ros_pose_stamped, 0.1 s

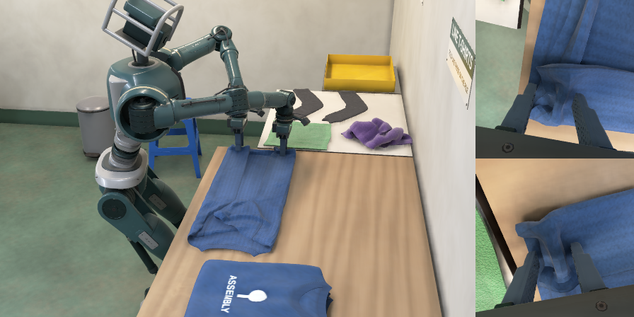R 519 97 823, -3 -6 -100, -22 -97 6, 39. L 351 141 830, -1 -9 -100, -21 -97 9, 44. Base. Camera 313 -1932 1836, 1 89 -46, 100 -3 -2
right_pose: {position: {x: 0.5186, y: 0.0965, z: 0.8232}, orientation: {x: 0.993, y: -0.112, z: -0.012, w: 0.031}}
right_gripper: {position: 0.0392}
left_pose: {position: {x: 0.3511, y: 0.1410, z: 0.8304}, orientation: {x: 0.993, y: -0.105, z: -0.001, w: 0.045}}
left_gripper: {position: 0.0442}
base: {forward: 0.0000, left: 0.0000, turn_left: 0.000}

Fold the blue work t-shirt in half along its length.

right_pose: {position: {x: 0.5187, y: 0.0967, z: 0.8172}, orientation: {x: 0.993, y: -0.113, z: -0.013, w: 0.039}}
left_pose: {position: {x: 0.3509, y: 0.1400, z: 0.8194}, orientation: {x: 0.993, y: -0.105, z: -0.003, w: 0.047}}
base: {forward: -0.0002, left: -0.0001, turn_left: 0.000}
